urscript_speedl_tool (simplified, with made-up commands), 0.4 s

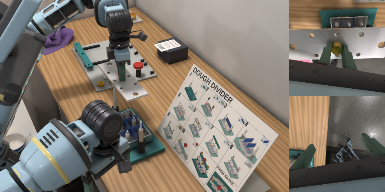R -97 731 593, 0 100 0, -65 0 -76, 110. L -87 720 1055, -1 100 0, 23 0 -97, 23. Base. Camera 1789, -1 61 79, 100 1 0

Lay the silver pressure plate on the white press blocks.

right: speedl(in_tool([0.000, 0.000, 0.000, 0.00, 0.00, 0.00]), a=5)
right: rq_move(0)
left: speedl(in_tool([0.007, 0.120, 0.061, 0.01, -0.01, -0.03]), a=5)
left: rq_move(255)
set_base([0.000, 0.000, 0.000])
